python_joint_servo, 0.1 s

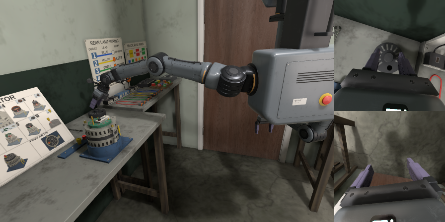R joints 8 -1 -6 91 2 -99 4, 480 -203 584, 0 0 -100, 0 100 0, 94. L joints -60 124 -18 34 -19 34 -3, 426 953 916, 18 57 -80, 96 -29 0, 50. Torso joints 256. Base. Camera -686 533 1288, 92 -2 -38, -5 -100 -7
right.servo_j([0.146, -0.011, -0.107, 1.581, 0.033, -1.727, 0.075])
right.gripper.move(0.094)
left.servo_j([-1.041, 2.167, -0.306, 0.600, -0.334, 0.591, -0.057])
left.gripper.move(0.050)
torso.move(0.256)
base.move(0.000, 0.000, 0.000)

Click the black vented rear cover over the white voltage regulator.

left.servo_j([-0.988, 2.161, -0.310, 0.708, -0.340, 0.432, -0.062])
